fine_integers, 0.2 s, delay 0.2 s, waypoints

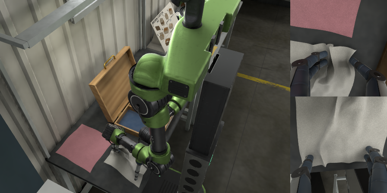R 156 152 16, 0 0 -100, 0 -100 0, 126, tips 0 -74 147, 12 74 146, -12 72 148. L 340 85 17, 0 1 -100, 1 -100 -1, 53, tips 0 35 146, 12 -35 147, -12 -35 147. Base. Camera -185 785 1357, 31 -61 -73, -89 -45 0
15641,15192,1646,-31411,54,43,12610,0,-7411,14652,1151,7423,14623,-1152,7249,14768,34034,8513,1747,-31311,-103,27,5299,0,3476,14555,1151,-3549,14678,-1152,-3517,14654,0,0,0

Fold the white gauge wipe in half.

15614,15049,1240,-31404,-214,23,12595,0,-7531,14521,1152,7337,14614,-1152,7300,14668,34076,8783,3634,-31423,-93,16,5679,0,3694,14573,1151,-3569,14659,-1152,-3579,14714,8,-37,-1
